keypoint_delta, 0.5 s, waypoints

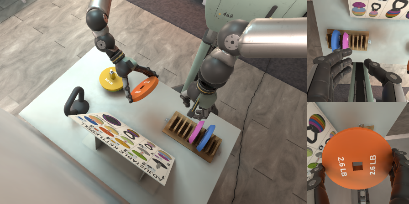R -9 677 399, 63 62 -47, 61 -1 80, 126, tips 0 -80 142, 23 75 146, 0 78 144, -23 75 146. L 177 584 265, 1 100 0, -82 1 58, 25, tips 0 22 145, 23 -21 146, 0 -21 147, -23 -21 147. Base. Camera 899, 5 90 44, 100 -6 0

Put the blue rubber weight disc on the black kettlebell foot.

R449481553421575560425574557t500540508i500478506m500475507r500478506 L550548482496501501503501497t500499500i500500500m500500500r500500500 B500500500
